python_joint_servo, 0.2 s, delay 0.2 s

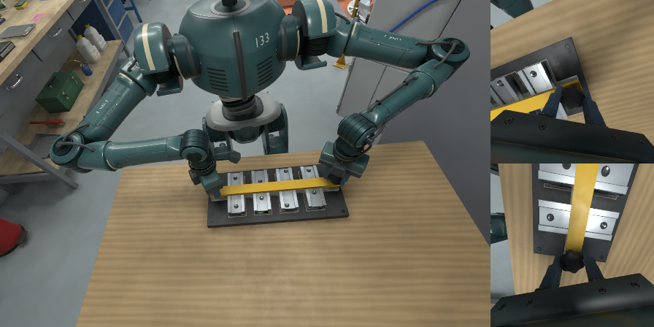R joints 72 45 -84 130 -104 92 -22, 324 -138 984, 0 1 -100, 96 27 0, 38. L joints 82 60 -93 125 81 -84 26, 363 224 985, 0 0 -100, 63 78 0, 38. Torso joints 478. Base. Camera 679 -38 1601, -57 1 -82, 15 98 -9
right.servo_j([1.257, 0.790, -1.467, 2.268, -1.817, 1.611, -0.382])
right.gripper.move(0.038)
left.servo_j([1.431, 1.040, -1.627, 2.173, 1.412, -1.468, 0.460])
left.gripper.move(0.038)
torso.move(0.478)
base.move(0.000, 0.000, 0.000)

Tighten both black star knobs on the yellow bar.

right.servo_j([1.194, 0.779, -1.401, 2.261, -1.836, 1.666, 0.575])
right.gripper.move(0.026)
left.servo_j([1.460, 1.044, -1.663, 2.173, 1.422, -1.443, -0.470])
left.gripper.move(0.026)
